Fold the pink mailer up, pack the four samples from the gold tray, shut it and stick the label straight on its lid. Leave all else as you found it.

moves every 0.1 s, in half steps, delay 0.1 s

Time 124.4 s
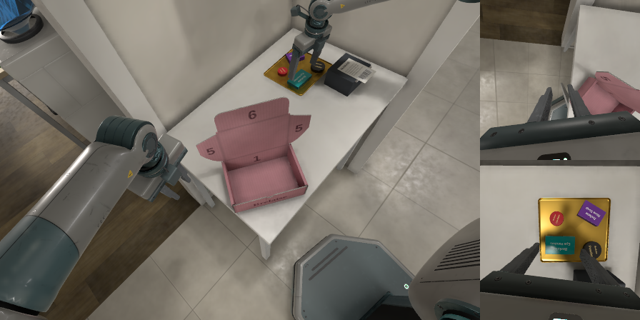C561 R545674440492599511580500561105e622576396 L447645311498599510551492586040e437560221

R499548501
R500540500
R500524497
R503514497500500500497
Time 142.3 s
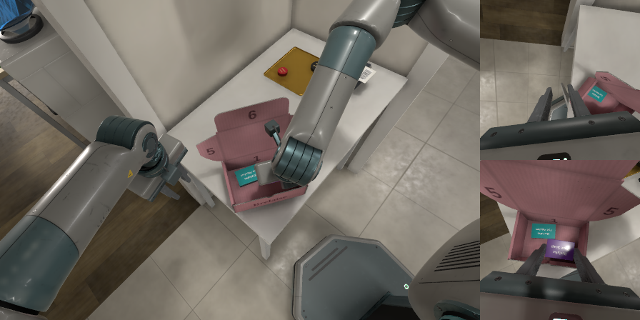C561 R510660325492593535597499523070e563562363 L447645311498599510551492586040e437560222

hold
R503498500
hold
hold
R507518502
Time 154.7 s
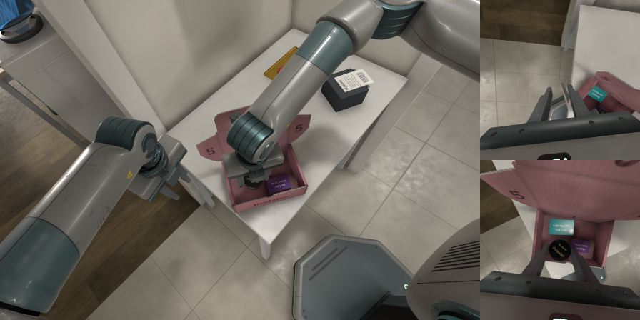C561 R494660321497599513597500522057e561567361 L447645311498599510551492586040e437561221

hold
hold
R499518499
R493542496
R486572494
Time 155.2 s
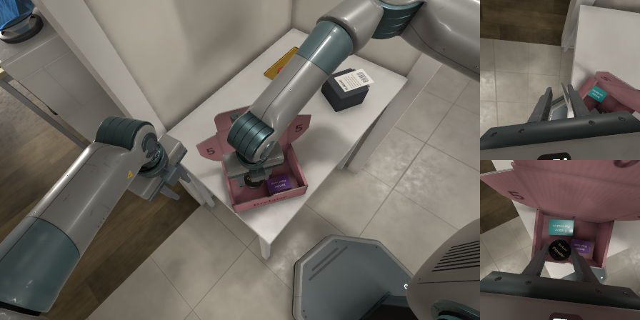C561 R494660321497599513597500522057e561567361 L447645311498599510551492586040e437561221

R483588494
R486588494
R492576497
R497556497
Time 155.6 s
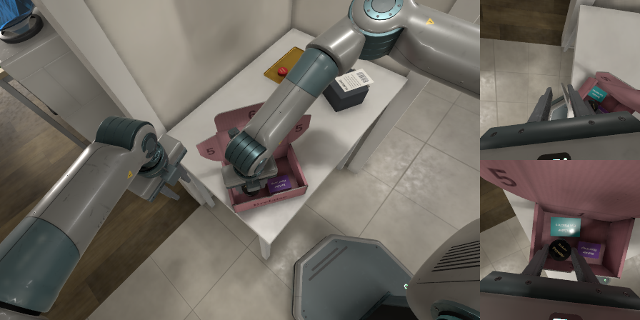C561 R491675320498599513597499522057e557578359 L447645311498599510551492586040e437561221

R501538499
R503522500
R503512500
hold
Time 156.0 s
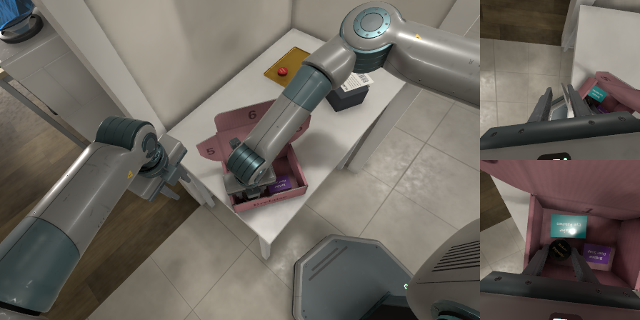C561 R491684320497599514597500523057e556584358 L447645311498599510551492586040e437561221

R501500499500500500510
R503500500500500500509
hold
hold
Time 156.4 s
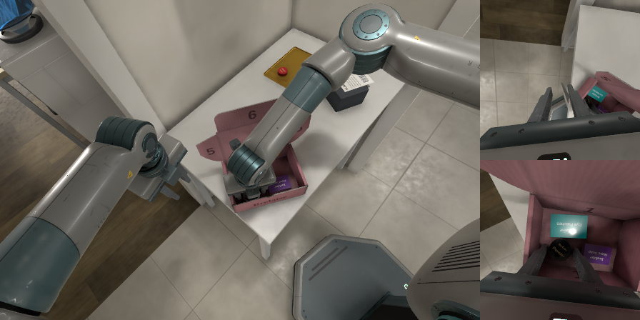C561 R491685320497599514597500523066e556584358 L447645311498599510551492586040e437561221

hold
hold
R504470499
R506438500
R514400503
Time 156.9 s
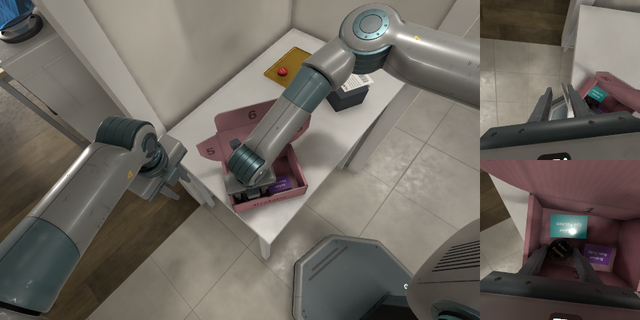C561 R491684320497599514597500523066e556583358 L447645311498599510551492586040e437561221

R529382508e528418521
R562392519
R594420533
R622458545
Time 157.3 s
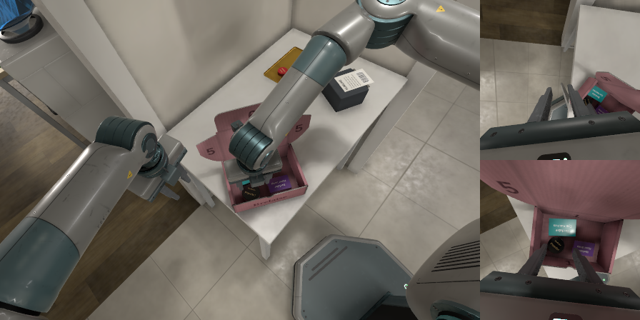C561 R495665322496599514597500523066e561570362 L447645311498599510551492586040e437561221

R633482551
R637496555
R637500555500500497497e607482570
R637500555501500499500e608486563
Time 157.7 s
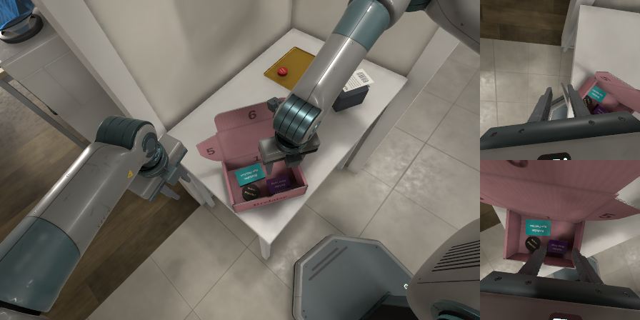C561 R517660330496599514597501523066e578563376 L447645311498599510551492586040e437561221

R636500556501500499497e614486557
R630502565504500499500e619492553
R616502580504500499497e623496546
R575500603506500500500e615500537
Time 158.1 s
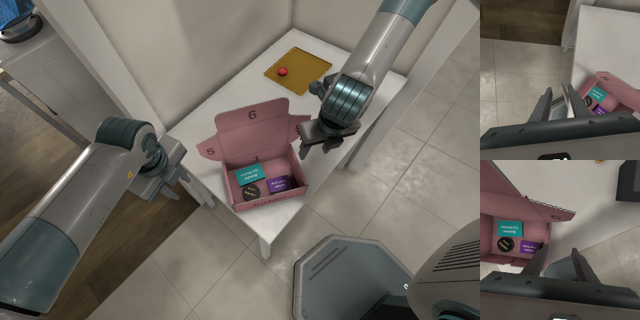C561 R541660341496599515597501523060e599560387 L447645311498599510551492586040e437561221

R532500624504502499497e600502530
R494502637e570508519
R477502642503500500500e551512513
R472502642503500500500
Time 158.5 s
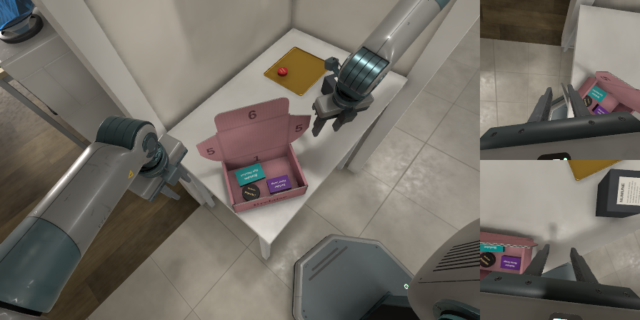C561 R549660362496598517597500522054e618560392 L447644311498599510551492586040e437561221

R470500641504500502500
R470500641
R470500641504500502500
R467500640504500502500e489520502
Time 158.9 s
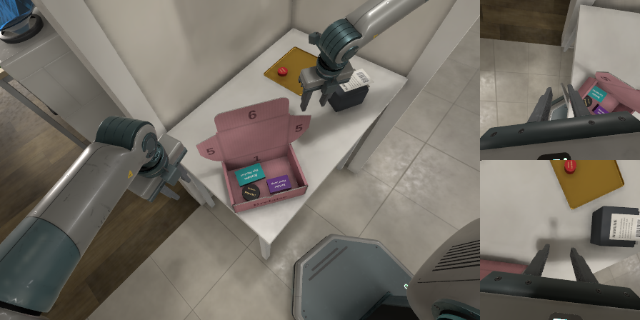C561 R544661387496598518597500523054e624563394 L447645311498599510551492586040e437561221

R469500639504500502500
R467500640504500502500
R467500640504500502500
R467500640506500503500
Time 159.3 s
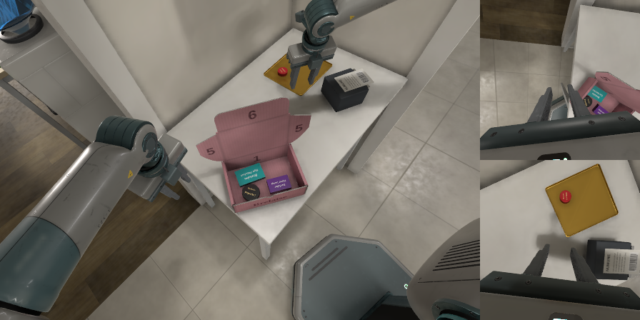C561 R538661413496598519597500522054e622567395 L447645311498599510551492586040e437561221

R468502638
R469514631
R469526622504500502500
R476544594
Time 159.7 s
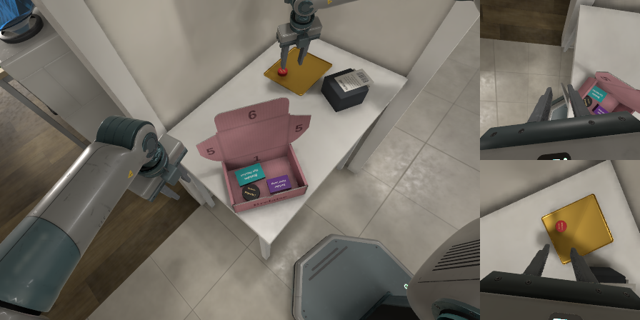C561 R533661435495598520597500522054e613575394 L447645311498599510551492586040e437561221

R484554565
R492546532
hold
R499506501
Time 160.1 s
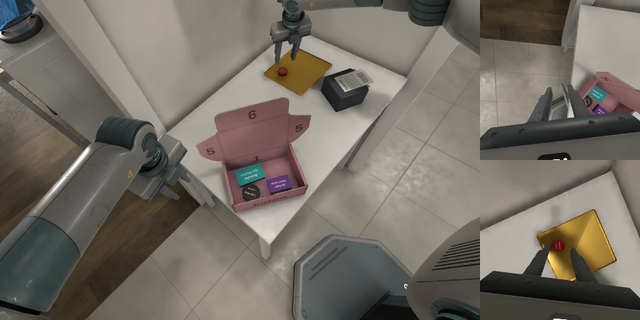C561 R529670452495598521597500522054e602585391 L447645311498599510551492586040e437561221

hold
hold
hold
hold
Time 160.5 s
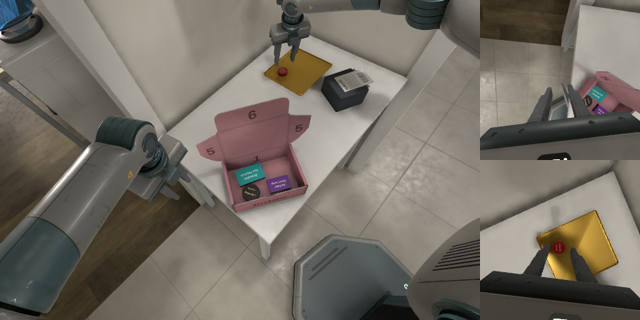C561 R529671453495598522597500522054e601586391 L447645311498599510551492586040e437561221

hold
R502496496
hold
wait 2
R503512497
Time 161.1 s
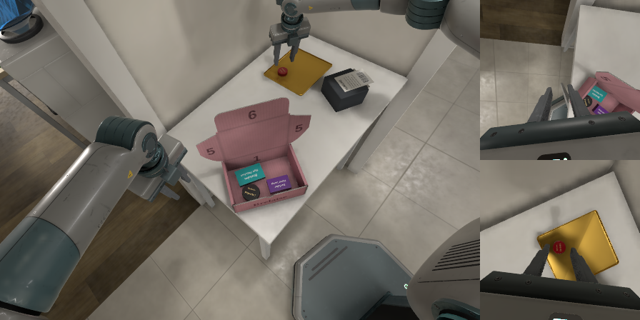C561 R528671453495597522597500522054e601586391 L447645311498599510551492586040e437561221

R503524497
R502542496
R502550496
R502550496
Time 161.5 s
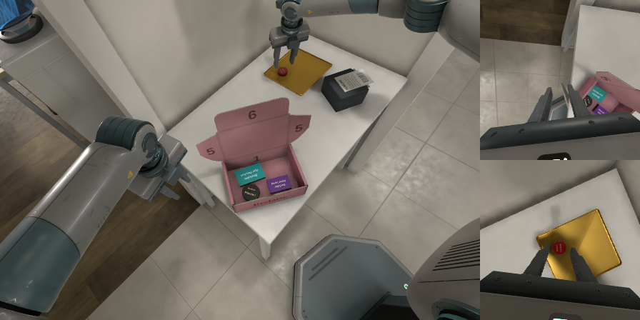C561 R528675453495598522597500522054e600588390 L447645311498599510551492586040e437561221

R503538497
R504524499
R504514499501500501497
hold
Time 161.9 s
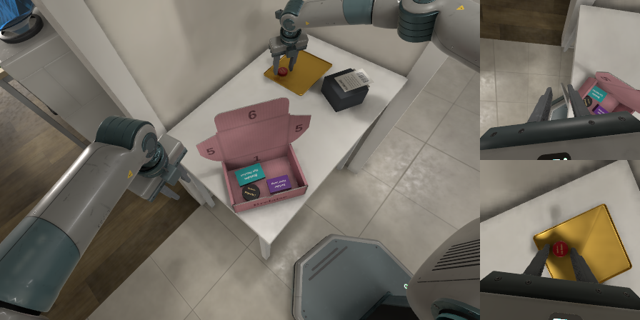C561 R528683452495598521597500522054e599593390 L447645311498599510551492586040e437561221

R504500499500500500497
hold
R501498499500500500497
hold
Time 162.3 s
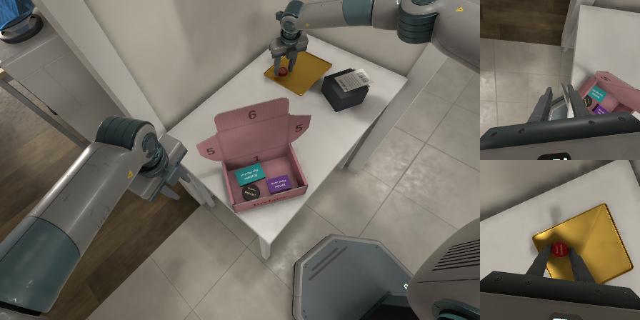C561 R528684452495597522597500522048e599594389 L447645311498599510551492586040e437561221

R503498497500500500497
hold
R503498497500500500497
hold
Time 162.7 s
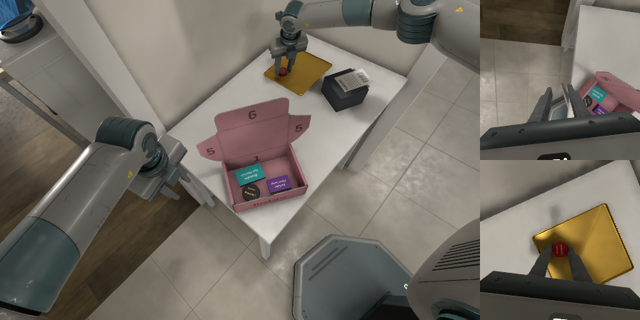C561 R528684452495598522597500522041e598594389 L447645311498599510551492586040e437561221

R504498499500500500497
hold
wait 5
R506470495
R506442486
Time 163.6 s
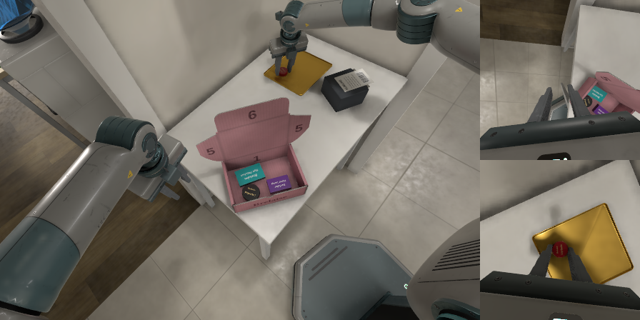C561 R528684452495598521597500522040e598594389 L447645311498599510551492586040e437561221

R514420459e542430518 Le500500506
R519420427
R527426398
R531436378
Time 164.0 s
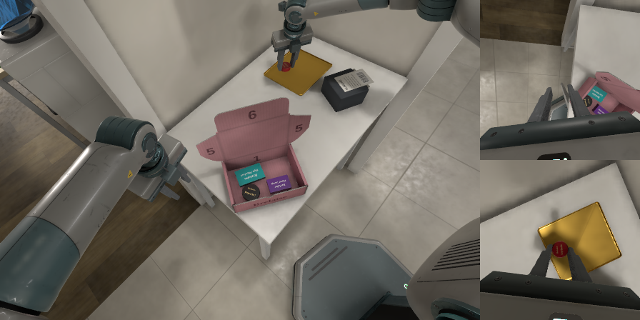C561 R530673446495597522597500522040e606583392 L447645311498599510551492586040e437561221

R534448367
R535458360
R537470355
R536480354496500498500e528460498
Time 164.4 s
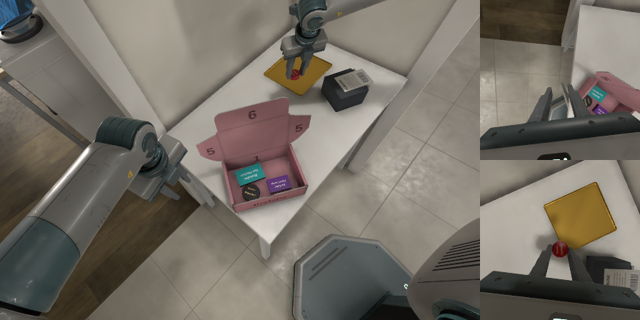C561 R535663424495597523597500522040e619570395 L447645311498599510551492586040e437561221

R536488354e516468496
R536494354494500497500e504476496
R537498353e496482496
R536498354494500500500e490484495
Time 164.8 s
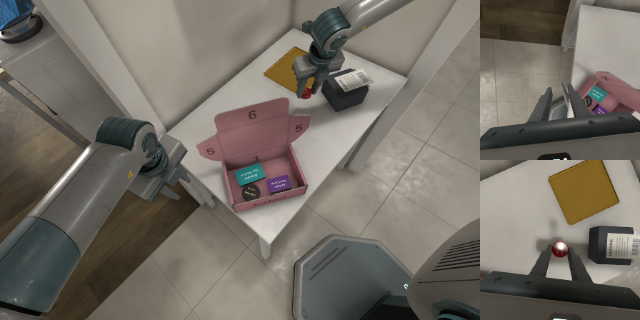C561 R542660395495598521597500522040e623563394 L447645311498599510551492586040e437561221

R537498353494500500500e479484492
R537498353
R534498352494500497500
R529498352
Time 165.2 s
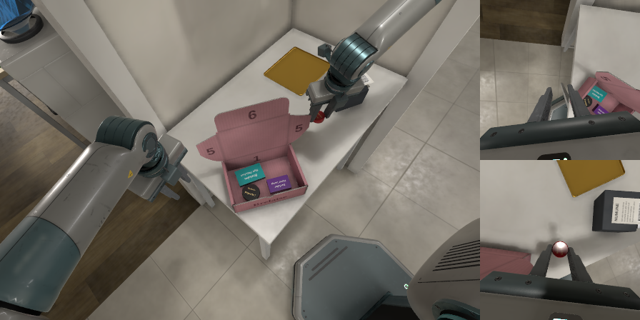C561 R548660369495598520597500523040e621560393 L447645311498599510551492586040e437561221

R500498360497500500500
R463496373501500501500e377496459
R418496401504500502500e362494446
R385496433506500500500e365500441
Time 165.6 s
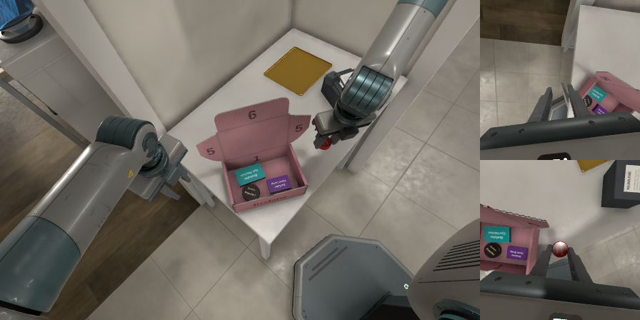C561 R546659345495598520597500522040e606559389 L447644311498599510551492586040e437561221

R364498463e383510443
R359500482
R371502492
R388502495
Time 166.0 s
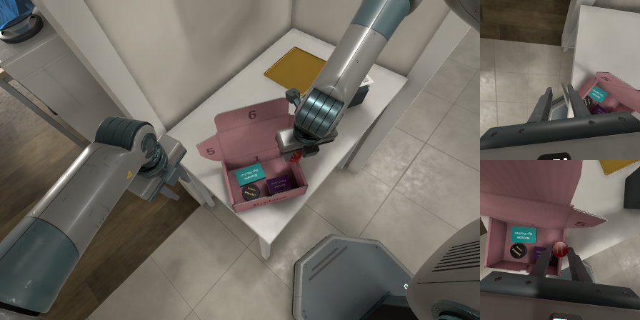C561 R522659338496598522598499522040e583559378 L447645311498599510551492586040e437561221

R424500498
hold
hold
hold
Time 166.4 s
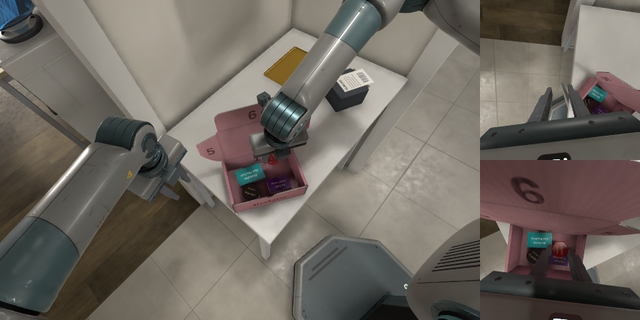C561 R509660337496598522597499522040e574562372 L447645311498599510551492586040e437561221

hold
R501498501501500501500
R501504501
R505522506
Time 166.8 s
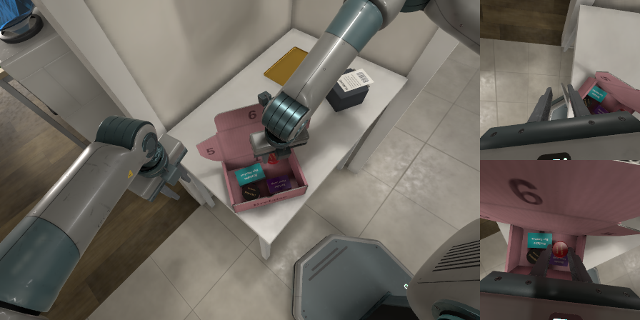C561 R509660338495597522597500522040e574562372 L447645311498599510551492586040e437561221

R514546512
R518572519
R519588520
R515586516
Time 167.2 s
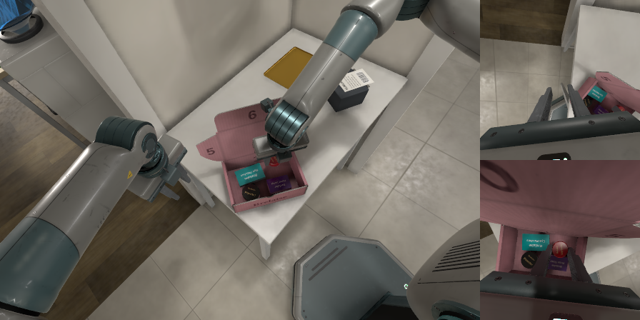C561 R511669340495597522597500522040e574567374 L447645311498599510551492586040e437561221

R511572509
R507552502e494534500
R506536500
R503520497
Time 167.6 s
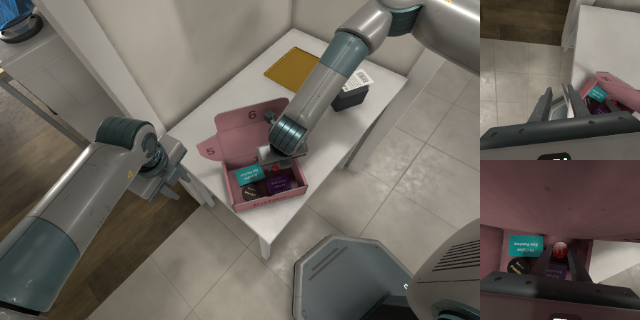C561 R512682342495597522597500522040e574577375 L447645311498599510551492586040e437561221

R503510500
R503504500
R503500500500500500509
hold
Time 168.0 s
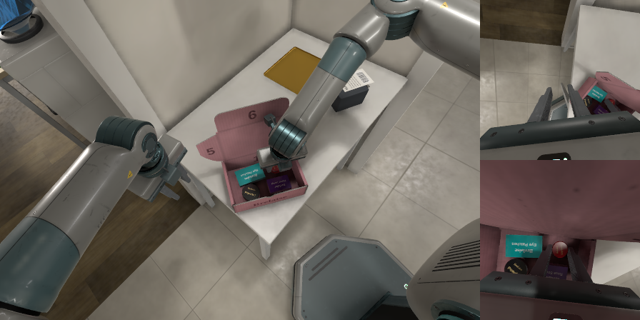C561 R512684342495597522597500522040e573578375 L447645311498599510551492586040e437561221

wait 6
R501498501
hold
hold
hold
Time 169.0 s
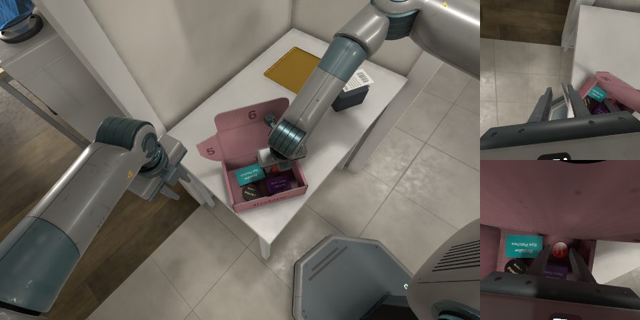C561 R512684342495597522597500522049e573578375 L447645311498599510551492586040e437561221

R500470497
R497438494
R492398488
R496380479
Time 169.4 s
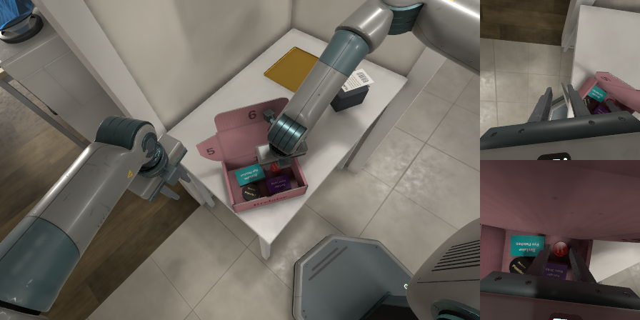C561 R511678342495597522597500522049e574575375 L447645311498599510551492586040e437561221

R535392478
R584422484e554432523
R626456497499502499500
R643476509497506500507
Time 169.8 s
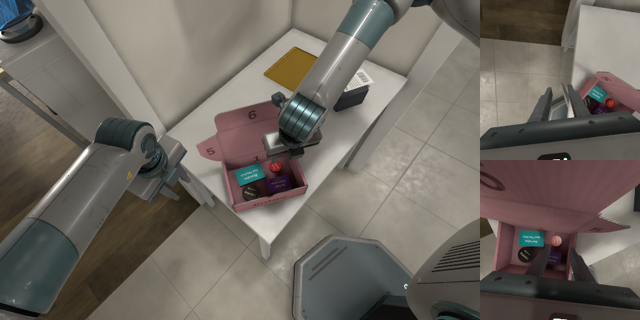C561 R519660338495597522597500523049e578562376 L447645311498599510551492586040e437561221

R648488520492516500500
R646490533487526498510
R641488548483538497500e648498558
R635486562482546495512e663496550
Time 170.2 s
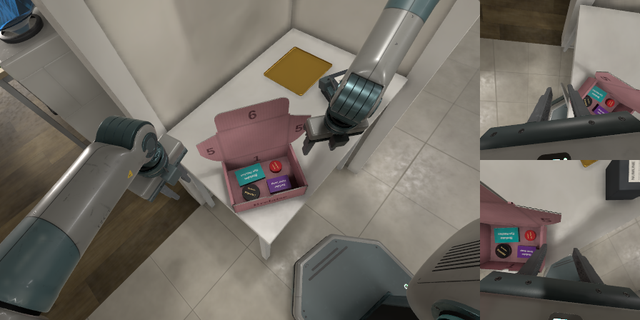C561 R542658342496598519599502515066e598558386 L447645311498599510551492586040e437561221

R619486583485556492500
R602488602490564490513
R577488620499572487500
R557488633505576485513e571498505
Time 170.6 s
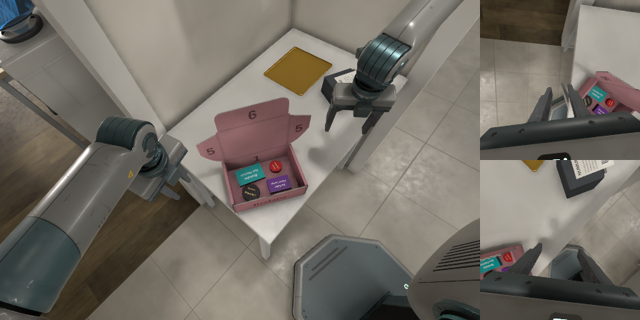C561 R565655358505599509597497477091e626558393 L447644311498599510551492586040e437561221

R544490640510576485500e541494500
R538490643515574483513
R538490643519574485500
R537492644522574485510
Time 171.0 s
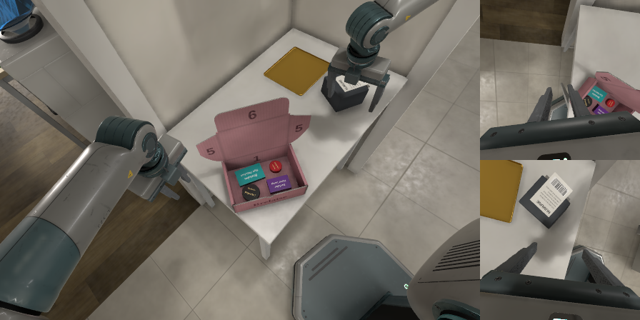C561 R573653383519598509575491435117e638557394 L447645311498599510551492586040e437561221

R537504641523572487500
R533520634523566487500e476516504
R524540604520548492500
R513552570514528498500
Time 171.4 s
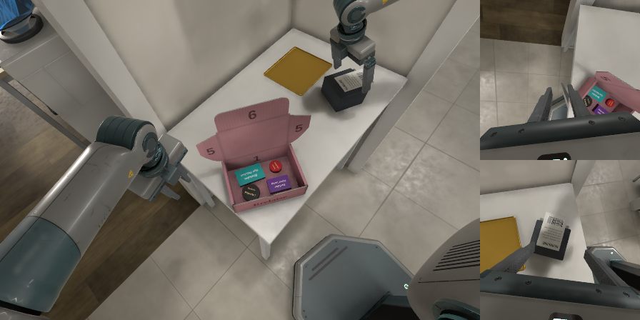C561 R578654405530595509544495410127e638559394 L447645311498599510551492586040e437561221

R506542536508512500500
hold
hold
hold
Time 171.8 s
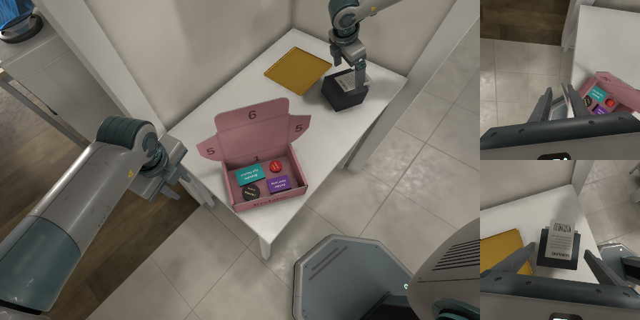C561 R580662415533594510531500405127e635563395 L447645311498599510551492586040e437561221

hold
R501500499
hold
hold
R501500499
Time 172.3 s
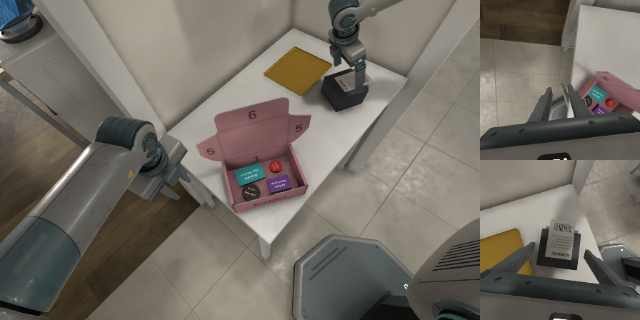C561 R580662415532594511532500405127e635563395 L447645311498599510551492586040e437561221

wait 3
R501514499
R501530499
R501552499
R503564500
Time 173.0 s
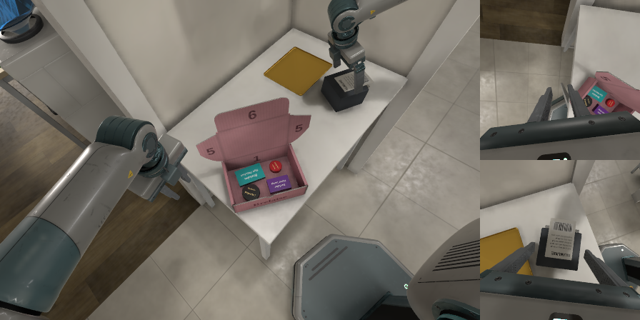C561 R580664415532594511532500405127e635565396 L447645311498599510551492586040e437561221

R503562500
R503550500500500500460
R501528499500500500460
R501512499500500500460
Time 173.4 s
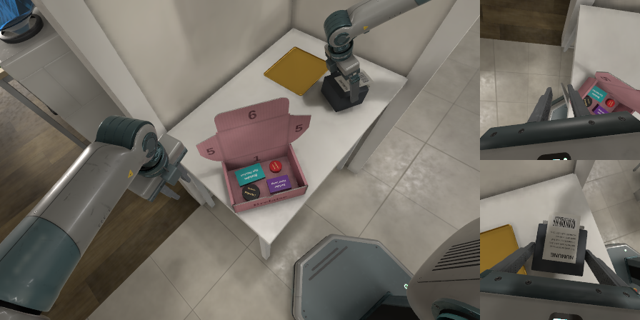C561 R580675415533594511531500405120e633571397 L447645311498599510551492586040e437561221

R501510499500500500490
R501510499500500500490
R501510499500500500490
hold
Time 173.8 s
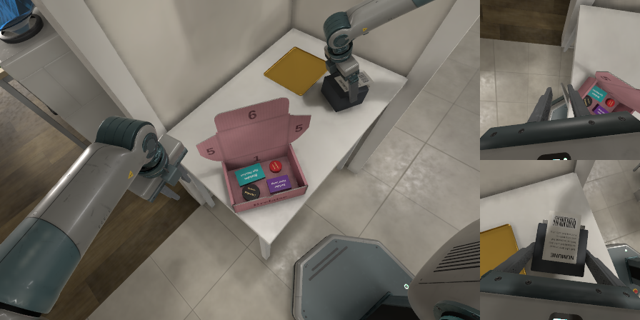C561 R580675415533594511531500405120e632572397 L447644311498599510551492586040e437561221

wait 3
R501498499
R501486499
R503480503500508500500
R504478507500518500500
R508478514501538501500
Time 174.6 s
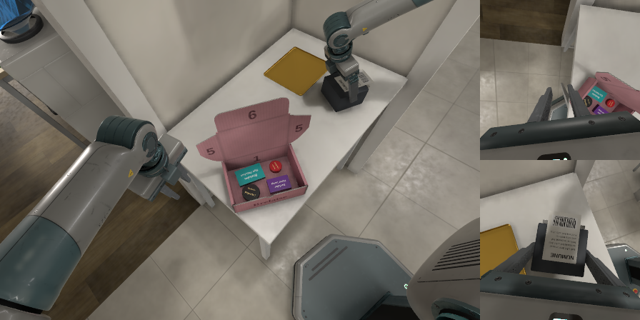C561 R580675415533594510531500405120e632571397 L447645311498599510551492586040e437561221

R512478522500554500500
R515478530501570499500
R513480540501580499500
R511470544503584497500
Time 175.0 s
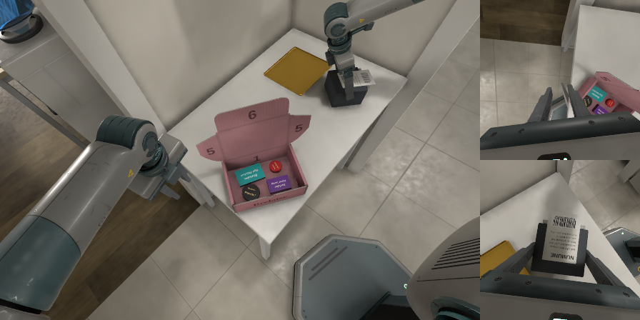C561 R582675419534594499500499400120e633574397 L447644311498599510551492586040e437561221

R513470546501584499500
R513474543503576497500
R516482540503566497500
R513484537501550499500
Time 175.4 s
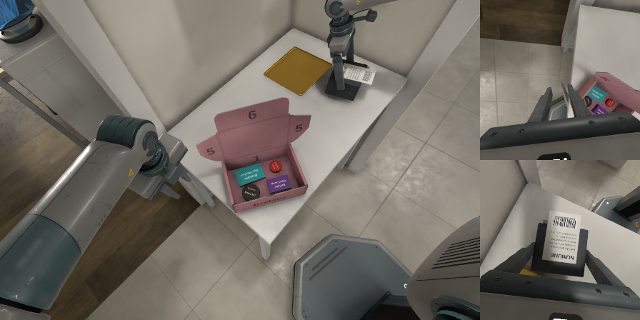C561 R584673427529594482449499414120e633577397 L447645311498599510551492586040e437561221

R510484531501534499500
R508484520
R505484511500506497500
R503490503
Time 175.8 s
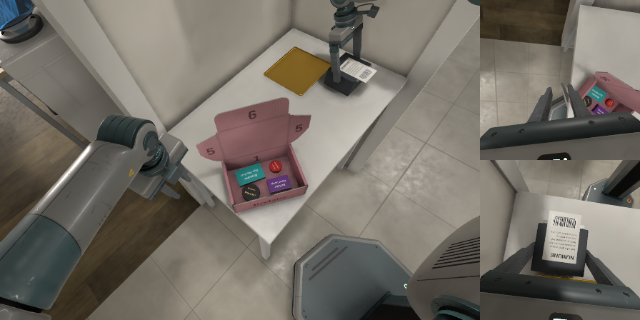C561 R586673433524594476429500429120e633580397 L447644311498599510551493586040e437561221

R503498500
R501502499
R500498497
R500492497499500499500
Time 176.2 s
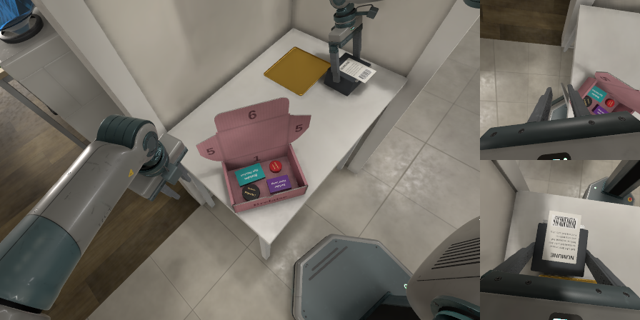C561 R587675434524594476429500430120e632581397 L447645311498599510551492586040e437561221

R500500494500502500510
hold
R503502494
hold
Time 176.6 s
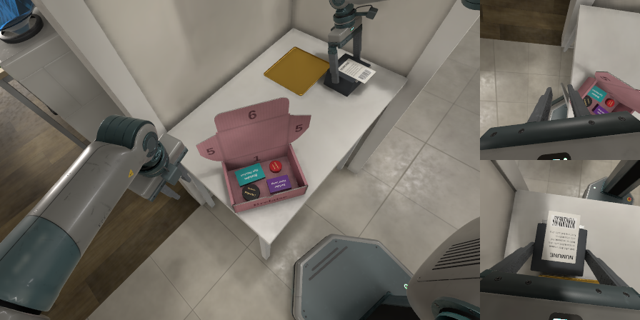C561 R586675434524594476429500430128e631582397 L447644311498599510551492586040e437561221

R503502500
R503484500
R503464497
R503440497
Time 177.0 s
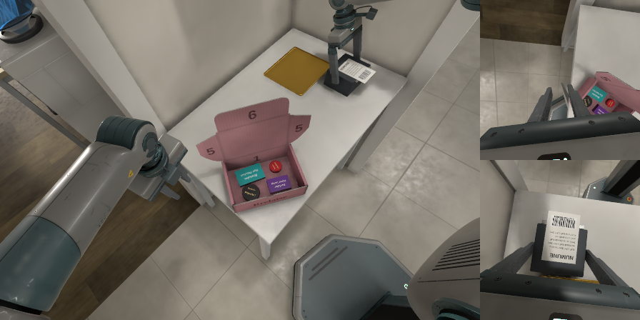C561 R586675434524594475428500430128e631582397 L447645311498599510551492586040e437561221

R503428497
R503430497
R500442497e496468496
R500464497
